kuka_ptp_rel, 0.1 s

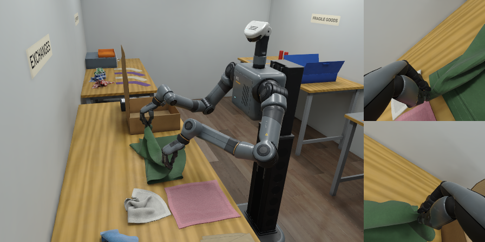R joints 23 21 -21 105 5 -88 42, 615 -194 171, 2 1 -100, 98 -22 1, 0, tips 16 36 124, 24 51 125, 6 53 126, -13 48 120. L joints 22 48 -46 118 16 -75 63, 545 162 110, 0 0 -100, -100 -5 0, 0, tips 16 -41 123, 24 -54 126, 6 -53 126, -13 -48 121. Torso joints 708. Base. Camera 752 1299 860, -21 -89 -41, -98 22 1

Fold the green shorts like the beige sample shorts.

R: PTP_REL {A1 -0.36, A2 0.07, A3 0.04, A4 0.82, A5 -0.15, A6 -0.30, A7 0.03}
L: PTP_REL {A1 -0.33, A2 0.25, A3 0.09, A4 0.70, A5 -0.25, A6 -0.21, A7 0.19}
L: SET_index({index_x 0.0, index_y 0.9, index_z -0.2})
SET_base({forward 0.5, left 0.0, turn_left 0.00})
